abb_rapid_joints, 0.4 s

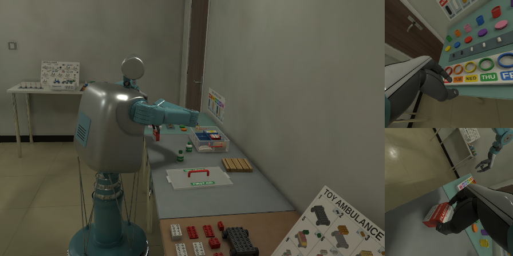R joints 91 -3 -90 99 55 -61 20, 405 181 848, 20 -3 -98, 12 99 0, 36, tips 15 12 125, 14 81 126, 7 44 74. L joints 62 75 -34 60 79 -62 -10, 544 656 892, 1 0 -100, -98 -21 -1, 12, tips 15 -28 124, 15 -66 126, 6 -43 74. Torso joints 201. Base. Camera -552 -1494 1482, 57 76 -30, 81 -58 7
T_ROB_R: MoveAbsJ [91.1,-2.7,-89.9,99.0,55.0,-61.1,20.0], vmax, fine, tool0;
T_ROB_R: g_MoveTo 35.6;
T_ROB_R: Set_thumb [14.8,11.9,124.5];
T_ROB_R: Set_index [14.4,81.5,125.6];
T_ROB_R: Set_middle [6.6,43.7,74.5];
T_ROB_L: MoveAbsJ [61.7,74.6,-33.7,60.5,79.3,-61.8,-9.6], vmax, fine, tool0;
T_ROB_L: g_MoveTo 12.2;
T_ROB_L: Set_thumb [15.0,-27.6,124.4];
T_ROB_L: Set_index [15.0,-66.3,125.8];
T_ROB_L: Set_middle [6.2,-43.2,74.1];
Set_torso [201.0];
Set_base [0.0,0.0,0.0];

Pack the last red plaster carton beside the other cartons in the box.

T_ROB_R: MoveAbsJ [92.4,-2.2,-88.5,99.8,56.6,-62.2,19.7], vmax, fine, tool0;
T_ROB_R: g_MoveTo 21.1;
T_ROB_R: Set_thumb [15.4,16.6,124.6];
T_ROB_R: Set_index [15.5,77.0,125.6];
T_ROB_R: Set_middle [6.6,43.7,69.8];
T_ROB_L: g_MoveTo 12.0;
T_ROB_L: Set_thumb [14.8,-27.5,124.5];
T_ROB_L: Set_index [14.8,-66.0,125.7];
T_ROB_L: Set_middle [6.1,-43.2,74.2];
Set_base [0.0,0.1,0.0];
